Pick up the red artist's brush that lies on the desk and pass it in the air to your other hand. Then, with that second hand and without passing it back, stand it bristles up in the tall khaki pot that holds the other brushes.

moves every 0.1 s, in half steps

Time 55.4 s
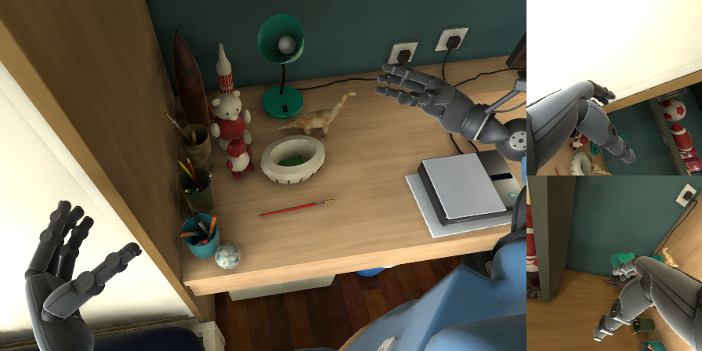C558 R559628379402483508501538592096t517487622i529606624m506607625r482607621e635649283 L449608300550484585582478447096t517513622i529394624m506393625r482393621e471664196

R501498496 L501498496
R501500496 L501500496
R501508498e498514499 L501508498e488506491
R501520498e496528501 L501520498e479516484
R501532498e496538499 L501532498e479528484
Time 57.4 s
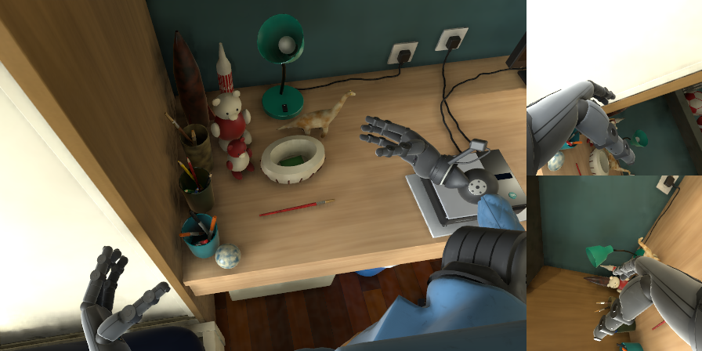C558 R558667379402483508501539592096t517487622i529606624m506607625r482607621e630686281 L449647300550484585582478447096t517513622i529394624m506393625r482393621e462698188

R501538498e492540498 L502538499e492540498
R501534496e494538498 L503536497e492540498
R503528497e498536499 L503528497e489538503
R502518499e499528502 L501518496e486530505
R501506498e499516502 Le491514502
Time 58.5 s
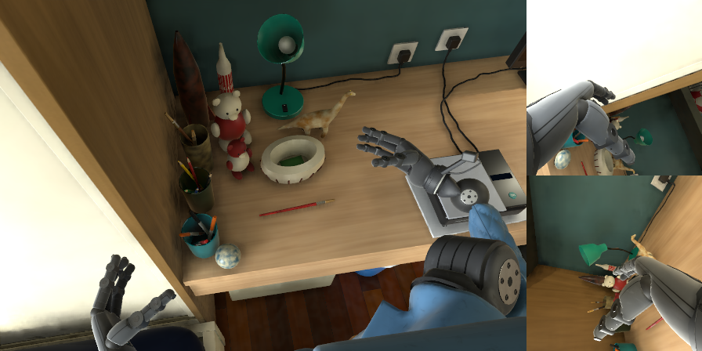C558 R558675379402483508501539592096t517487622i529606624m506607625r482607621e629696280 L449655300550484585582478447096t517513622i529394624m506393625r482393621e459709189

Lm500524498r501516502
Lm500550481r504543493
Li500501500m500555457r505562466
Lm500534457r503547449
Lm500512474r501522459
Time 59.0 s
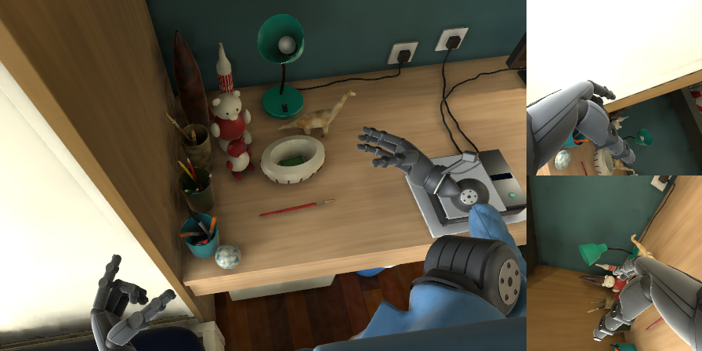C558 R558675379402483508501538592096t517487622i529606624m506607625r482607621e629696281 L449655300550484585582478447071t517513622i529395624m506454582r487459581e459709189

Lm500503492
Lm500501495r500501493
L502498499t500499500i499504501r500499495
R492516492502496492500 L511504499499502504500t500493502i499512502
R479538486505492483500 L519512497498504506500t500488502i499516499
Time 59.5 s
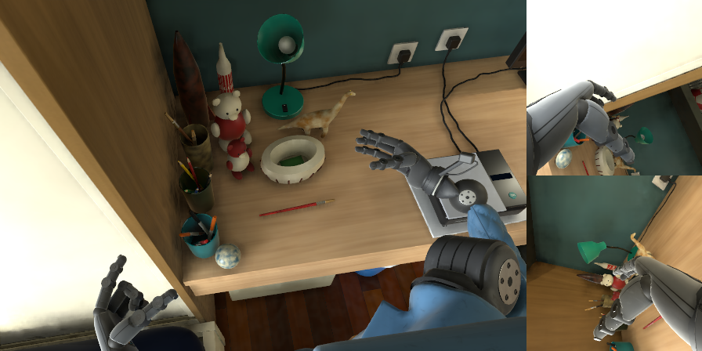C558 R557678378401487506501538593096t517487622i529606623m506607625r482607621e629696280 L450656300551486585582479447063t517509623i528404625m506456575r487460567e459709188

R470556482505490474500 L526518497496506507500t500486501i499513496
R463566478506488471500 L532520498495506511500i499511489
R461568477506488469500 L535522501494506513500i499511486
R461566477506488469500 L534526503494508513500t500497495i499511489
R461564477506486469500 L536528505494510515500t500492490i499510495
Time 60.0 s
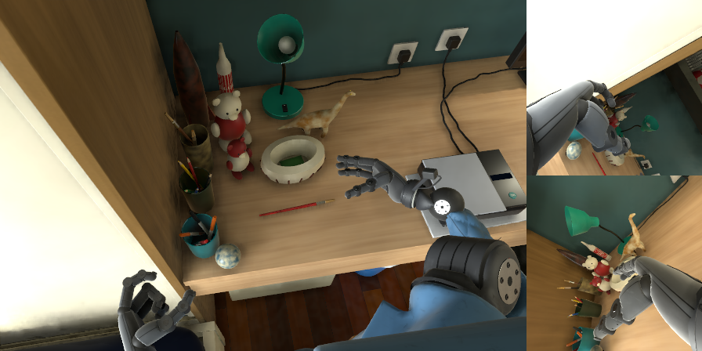C558 R546698372401515495500532595096t517487622i529606623m506607625r482607621e630696282 L459663300558496581580485442038t517495622i527425610m506456575r487459567e460709185

R460560479507486467500 L535530509494510515500t500489485i499510499
R461552481507486467500 L532528511494508515500t500490488i499505500
R465546484506486469500 L532528513494508515500t500491493i500505500
R466538487506486469500 L533528515492508514500t500490498
R470532490507486467500 L533528517493508512500t500495499
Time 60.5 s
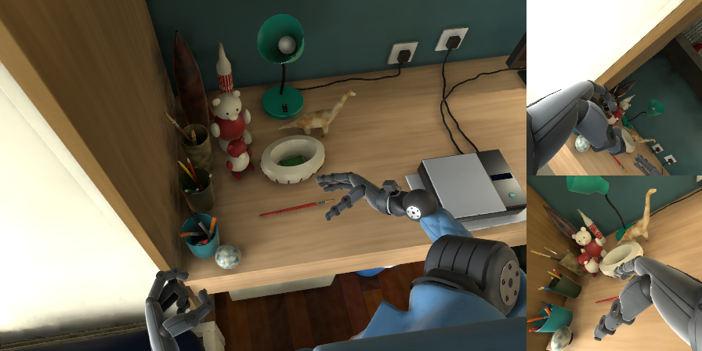C558 R536713367412545484496527596096t517487622i529606623m506607625r482607621e628698290 L469672304564509576577492437017t517478608i526434609m506456575r487459567e459709186

R472524495507488467500 L530528518494510513500t500497500
R474520497506488469500 L528528518494510515500t500498500
R475516500506486469500 L528528520494508515500t500497500
R479514501507486467500 L529528522494508515500t500500499i500501499
R481512501507486467500 L529528522492508514500t500498499i500504499m500500499r500500499
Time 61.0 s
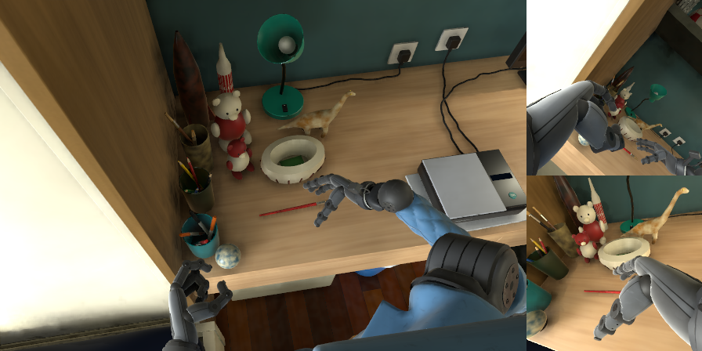C558 R530719367431569478492523597096t517487622i529606623m506607625r482607621e625701306 L476681310568521570572498431014t517475608i526434609m506456575r487459567e458708191

R479512503506486469500 L527528522492508514500t500499500i500501500m500501500r500501500
R479512503506486469500 L527528524494508515500t500497500i500502500r500500499
R481512503506486469500 L526530526494508515500i500498500r500500501
R480512505506486469500 L524528525494508513500t500499500i500498500
R480512505506486469500 L524526525494508513500
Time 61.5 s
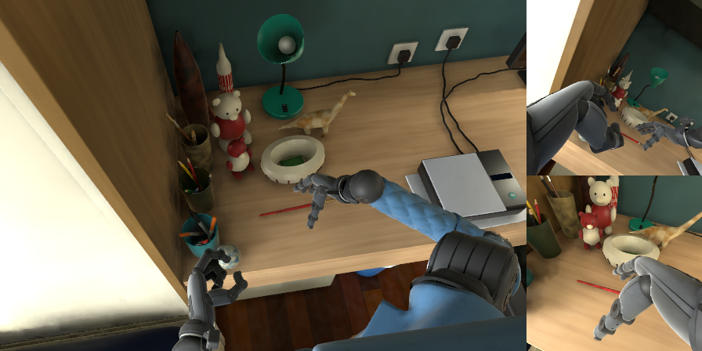C558 R525724369461589475485521597096t517487622i529606623m506607625r482607621e619699326 L484691318569536563566503425010t518473607i526435609m506457575r487460567e457708198

R481512503507488467500 L521522522494508513500
R481512503507488467500 L520522520495508511500
R482512504506486471500 L518520519495506509500r500500499
R484512504505488472500 L516516517495504509500
R485510502504490476500 L515514514495504509500
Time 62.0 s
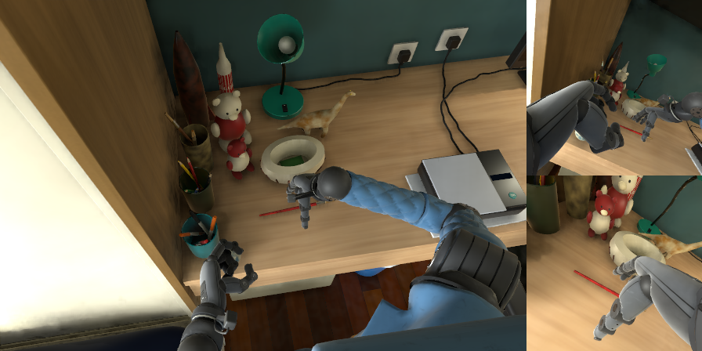C558 R521729371492597477480521596096t517487622i529606623m506607625r482607621e607697341 L489697324569546556561506421011t517473607i526434609m506457575r487460567e457707205

R487506501505490481500 L513514514496504507500
R494502500503494488500 L508508508
L504500501499502502500
hold
R499498496
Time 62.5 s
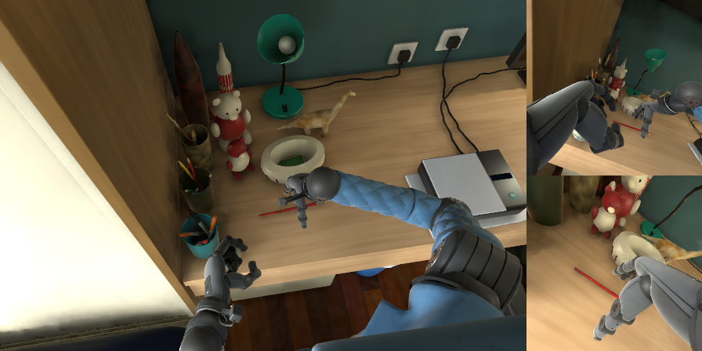C558 R520730371499598479478521595096t517487622i529606623m506607625r482607621e602697345 L490699325568549554559506420011t517473607i526434609m506457575r487460566e456706208

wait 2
R501496498 L499496496
R501494496
L501496496
L501496496
hold
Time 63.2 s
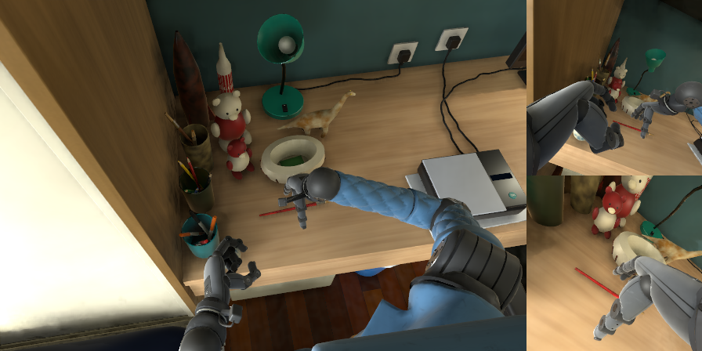C558 R520730371499598479478521595096t517487622i529606623m506607625r482607621e602697345 L490699325568549554559506420011t517473607i526434609m506457575r487460566e456706208

hold
R503518497
R503540495
R505542489
R507530481
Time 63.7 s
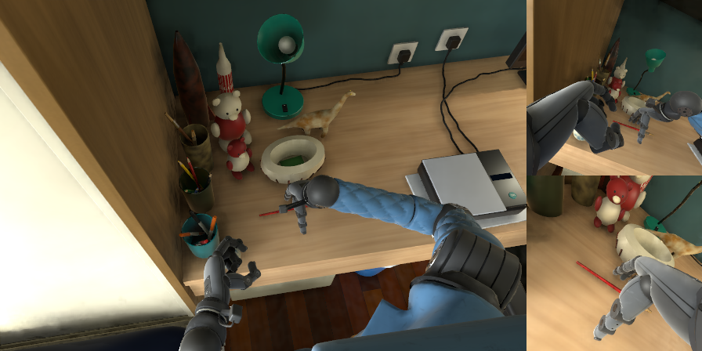C558 R521737370499598478478521595096t517487622i529606623m506607625r482607621e603698342 L490699325568549554559506420011t517473607i526434609m506457575r487460566e456706208

R510516463
R513508445 L502498499
R516506434m500496501 L511506511498504506500
R517506430m500494502e513506481 L522514525494508513500
R514504433m500493502 L528520536493510519500
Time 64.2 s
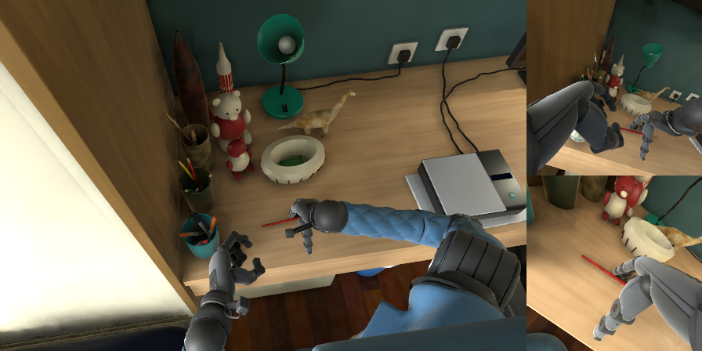C558 R524738356499598481478518596096t517487622i529606623m506612623r482607621e607700337 L493701329567555550555508417011t517473607i526434609m506457575r487460566e456705212

R515504438m500492502 L532528544490512522500
R513504445m500492502 L535534547490512522500
R512500456m500492502 L537536547490512522500
R508478479 L537540549489512524500
R502452509m500494502 L537544549491514525500
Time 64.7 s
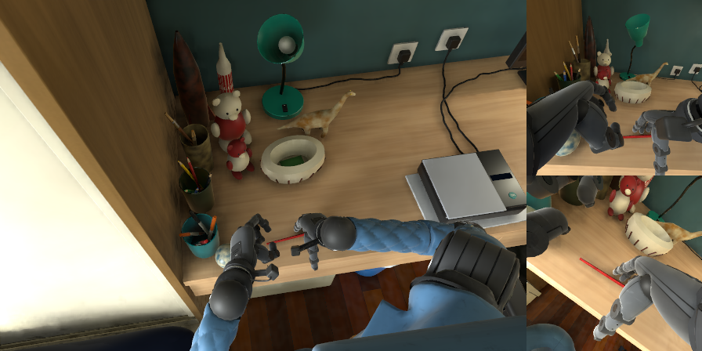C558 R526735347499598480478520596096t517487622i529606623m506603625r482607621e609701333 L503713342558573536543510410011t517473607i526434609m506457575r487460566e458700230

R502434538m500501500 L540548546492514523500e513466566
R508432554t500502501i500498501m500499499r500497500 L542550544490512522500e509454569
R513442566499500502500t500508502i499492502m500494499r501492500 L543550540490512520500e512446572
R514456570t500512501i499489501m500490499r501488500 L540550536493512519500e517448567
R513468561499500502500t500513501i499488500m500489500r501488500 L538548527493510517500e526458557
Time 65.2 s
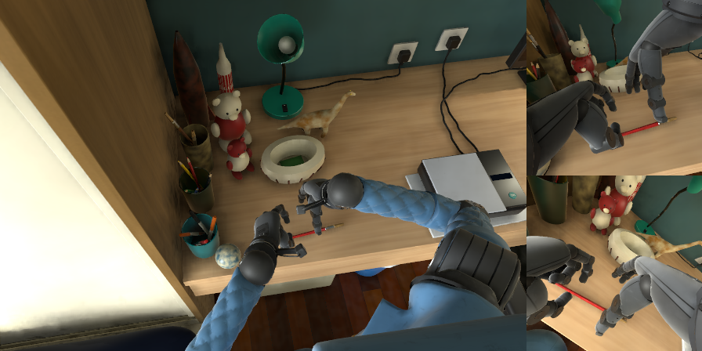C558 R529721364498598478478521595084t517495623i528596625m506595625r483597621e609695342 L514729354546586522529509405011t517473607i526434609m506457575r487460566e462687248

R507476550i499490499m500488500r501488500 L534544519494506515500
R505486526i499489500m500488500r501488500 L530536512495506511500
R502494507t500504498i499488500m500488500r501488500 L525530507495506509500
Rt500509499i499488500m500488500r501488500 L514514502498502506500
Rt500511500i499488500m500488500r501488500 L505502497
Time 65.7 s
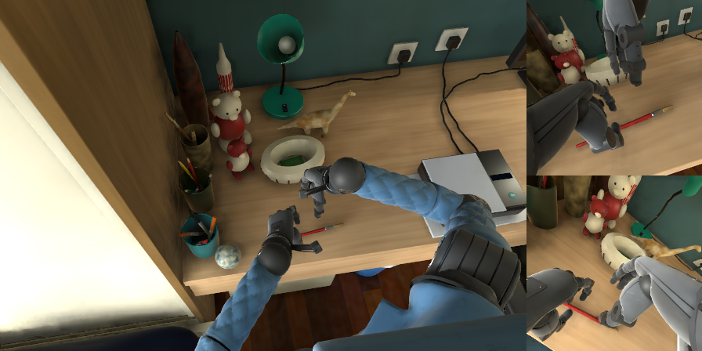C558 R530719369498598478478521595052t517509623i526578625m506576625r485578621e610692344 L520737357540590517524508403011t517473607i526434609m506457575r487460566e471684256

Rt500512500i499488500m500488500r501488500
Rt500511500i500495500m500495500r500495500
Rt500511500i499495500m500496500r500495500
Rt500507500i500499500m500499500
Rt500505499i499493499m500496499
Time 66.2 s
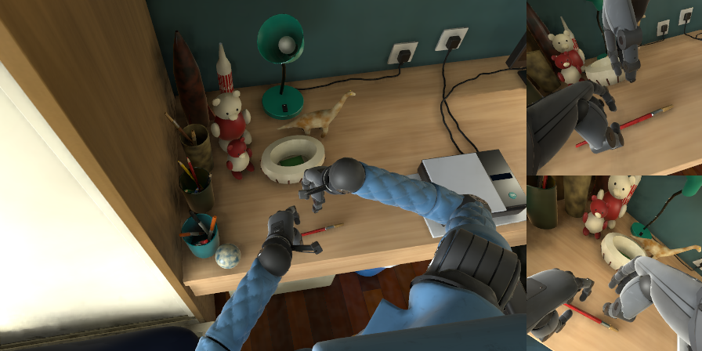C558 R529719369497598478478521595028t517523624i525568625m506567625r486567621e610692344 L520737357540590517524508403011t517473607i526434609m506457575r487460566e471684256

Rt499500500i500498500m500499500 L501496498
Rt500501500
Rt500509498i500497499m500498499 L502506499499498502500
Rt500501500i500501500m500501500 L504524499498496506500
Rt500506499i500497499m500499499 L504532499497494505500
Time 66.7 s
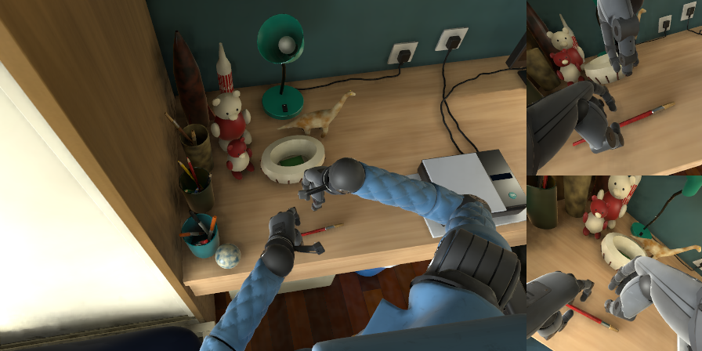C558 R529719369497598478478521595020t517528623i525565624m506565624r486567621e610692344 L520741357537591517526507404011t517473607i526434609m506457575r487460566e473685256

Rt500498502i500502501m500502501 L503532497
Rt500499501 L503524497
L501518498
Ri500501500 L499514496
Lt499498501i499503500e503498503
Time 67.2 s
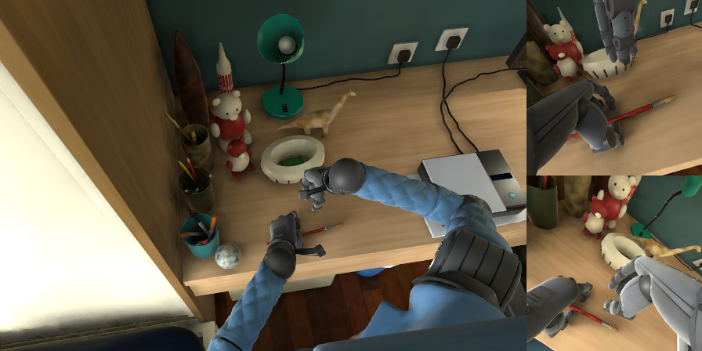C558 R529718369497598479478520595022t517527624i525566625m506567625r486567621e610692344 L521745357537591517527507404009t518472605i526435609m506457575r487460566e476686256

Lt499497502i500505500
hold
Li500505500
Li500505500
Lt499498502i500505500
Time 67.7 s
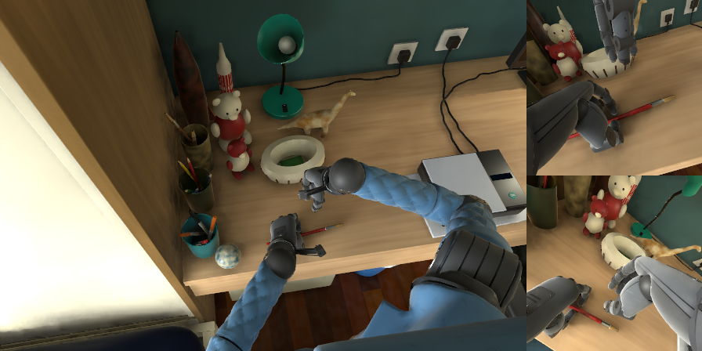C558 R529719369498598478478521595023t517527624i525566625m506567625r486567621e610692344 L521745357537591517527507404003t519469606i525442609m506457575r487460566e476685257

Li500505500
Lt498498502i499505500
Lt498498502i499505500
Lt498502502i500501500
Lt499499501i500502498m500500499
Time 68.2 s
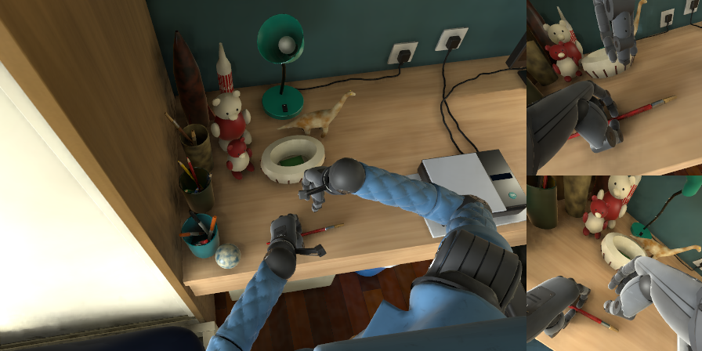C558 R529719369497598478478521595023t517527624i525566625m506567625r486567621e610692344 L521745357537591517527507404000t519468606i524447609m506457575r487460566e476685257

Lt499497500i500504497m500500497r500500497
Li500503498
L497510497i500504498m500500497r500500497
Lm500500497r500500497
Lm500500497
Lr500499498
R500494500499500502500 L497506497
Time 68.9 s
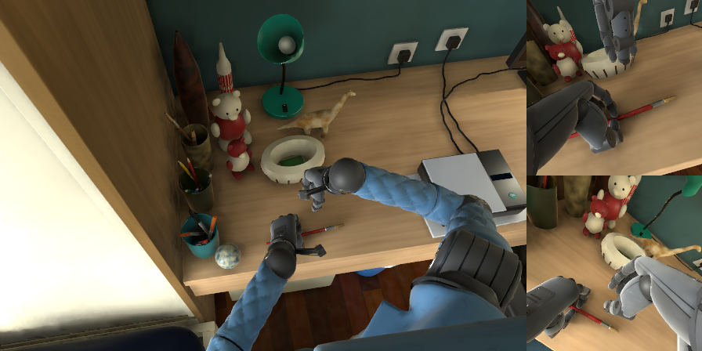C558 R529719369497598478478521595023t517527624i525566625m506567625r486567621e610692344 L521745357537591517527507404000t519468606i524447609m506457569r487459561e476686257

R502478509500500506500 L494494498500498500500
R502462517499500510500 L488476497503498497500
R499448520498500514500 L480448497505496489500t500495500i500504498m500499499
R496438522499502518500 L468430496507492481500t501495499i500504498m500499498r500499498
R496434524499502520500 L459424499509488473500t501496499i500503499
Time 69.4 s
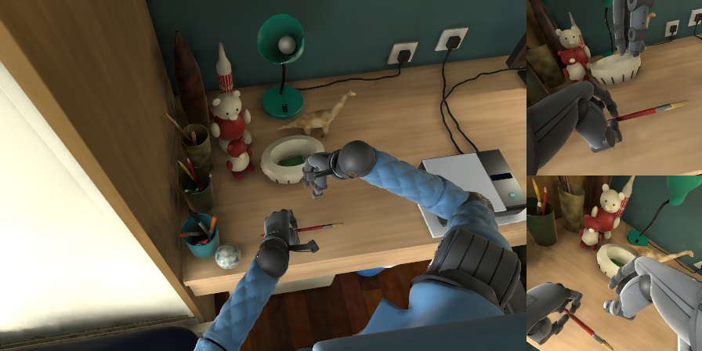C558 R529710374488597478477519595023t517527624i525566625m506567625r486567621e611691345 L518738357542589520530507405000t517467607i524448609m506456568r487459561e469685254

R494432523499502520500 L454422502508486469500r500500499
R492432523498502522500 L453426504509486467500e449482482
R492432523498502522500 L455430507511486468500e452478485
R490432522500502523500 L456432509511486468500e460476487
R489432520500502525500 L458434511511486468500r500500501e467476491
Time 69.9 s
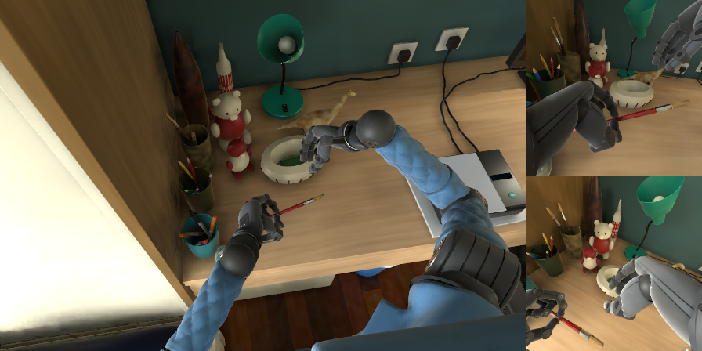C558 R526690382466591477475515596023t517527624i525566625m506567625r486567621e607690348 L505716360563569535546503411000t517467608i524448609m506456567r487458559e455680249

R486434515498502524500 L460436516511486468500e472474497
R484438514498502524500 L463436521511486468500e481476501
R484444514498502524500 L468436529511486468500e489472510
R485452510498502522500 L474436536511488468500
R484460506499502520500 L482438545508488471500
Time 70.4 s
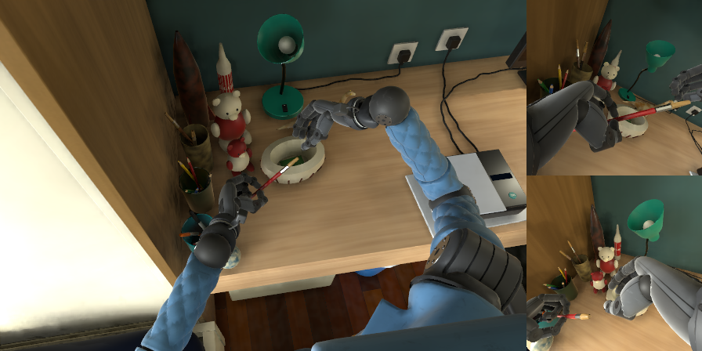C558 R521674386446581476473511596023t517527624i525566625m506567625r486567621e602690352 L495698369575543550557495418000t517467608i524448609m506456567r487458560e451673250

R483468502499502518500 L491442549507488475500e523468537
R485474500500502516500 L502456548507490481500e528464541
R488480499501500513500 L506466541506494487500e531470537
R494488498500500506500 L504480522e521484522
Le508494508
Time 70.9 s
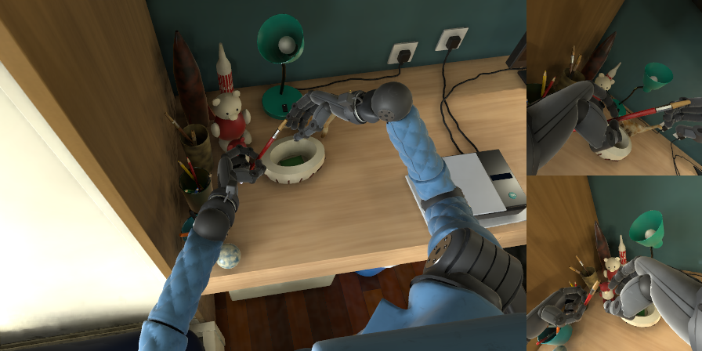C558 R517668387436573476473508596023t517527624i525566625m506567625r486567621e598692352 L495687381578528557561490421000t517467608i524448609m506456567r487458560e457666259

hold
hold
R501498496
hold
L503498495
hold
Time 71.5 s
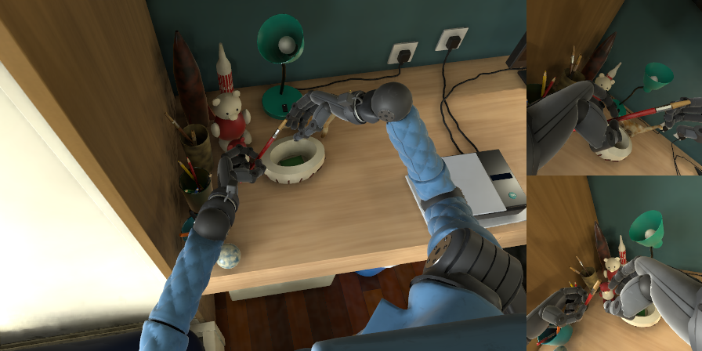C558 R517668387436573476473508596023t517527624i525566625m506567625r486567621e598692352 L495687381577528557561490422000t517467608i524448609m506456567r487458560e457666259

hold
R497496495t500501500i500499500m500499500r500499500
R477492492t500503499i500498499r500498500
R458488487502500501500t501507498i500496499m500497499r500496500
R456490486t500501500i500499500m500499500
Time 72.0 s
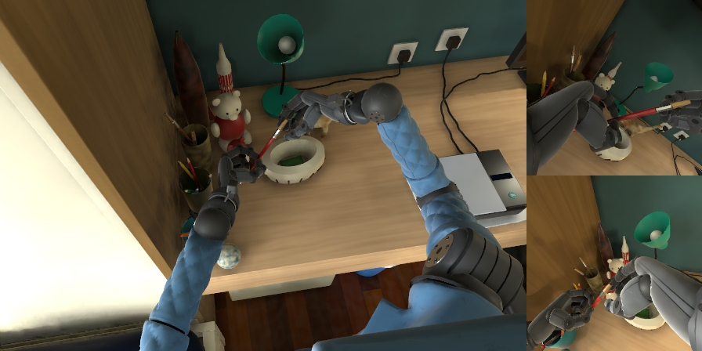C558 R510667386436573476473508596016t517532622i525564624m506565624r486564621e596690354 L495687381577528557561490422000t517467608i524448609m506456567r487458560e457667258

R466492487t500503500i500499500m500498499
R482494491t500506499i500497499m500498499
Rt500499500i500499500m500498500
Rt500499500m500499500
Rt500503499i500498500m500499500r500496500
